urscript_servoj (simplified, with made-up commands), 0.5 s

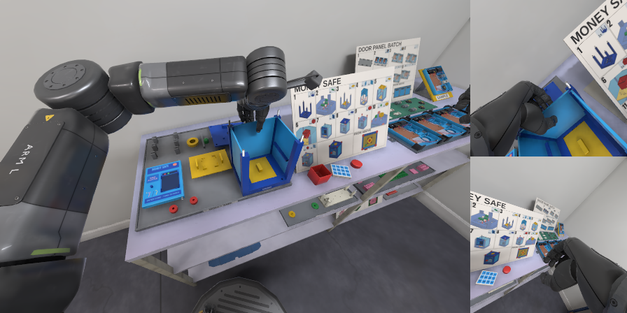R joints 131 69 -87 116 67 -92 61, 498 -352 303, 25 -9 -96, 91 -33 26, 20, tips 15 29 124, 21 64 125, 4 64 125, -13 65 121, -28 67 109. L joints 115 20 -92 97 63 -93 94, 567 39 181, 10 -2 -99, -95 -31 -9, 20, tips 15 -30 124, 21 -64 126, 4 -64 126, -12 -64 122, -27 -64 109. Torso joints 189. Base. Head 12 38. Camera 154 16 472, 67 16 -73, 20 -98 -3
right: servoj([2.2814, 1.1963, -1.5115, 2.0218, 1.1727, -1.6113, 1.0696])
right: rq_move(202)
right: set_thumb([0.015, 0.029, 0.124])
right: set_index([0.021, 0.064, 0.125])
right: set_middle([0.004, 0.064, 0.125])
right: set_ring([-0.013, 0.065, 0.121])
right: set_little([-0.028, 0.067, 0.109])
left: servoj([2.0090, 0.3482, -1.5970, 1.6931, 1.1066, -1.6215, 1.6476])
left: rq_move(203)
left: set_thumb([0.015, -0.030, 0.124])
left: set_index([0.021, -0.064, 0.126])
left: set_middle([0.004, -0.064, 0.126])
left: set_ring([-0.012, -0.064, 0.122])
left: set_little([-0.027, -0.064, 0.109])
set_torso([0.189])
set_base([0.000, 0.000, 0.0000])
set_head([0.2018, 0.6628])

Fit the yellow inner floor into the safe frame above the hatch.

right: rq_move(203)
right: set_middle([0.004, 0.063, 0.125])
right: set_little([-0.028, 0.066, 0.110])
left: servoj([2.0457, 0.3408, -1.5619, 1.6616, 1.1433, -1.6504, 1.6070])
left: set_thumb([0.016, -0.030, 0.124])
left: set_index([0.021, -0.065, 0.126])
left: set_middle([0.004, -0.064, 0.125])
left: set_ring([-0.013, -0.065, 0.122])
left: set_little([-0.027, -0.067, 0.109])
set_base([0.000, 0.000, -0.0002])
